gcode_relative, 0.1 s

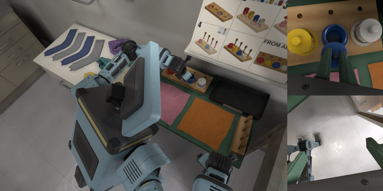R 299 -419 935, 0 0 -100, 0 -100 0, 110. L 605 44 897, 42 0 -91, -3 -100 -1, 14. Base. Camera 108 -400 1813, 19 48 -85, 80 -58 -15

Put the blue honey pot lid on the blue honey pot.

T2 G91 G1 X10.4 Y0.3 Z-0.3 A0.0 B0.0 C0.0 S9.7
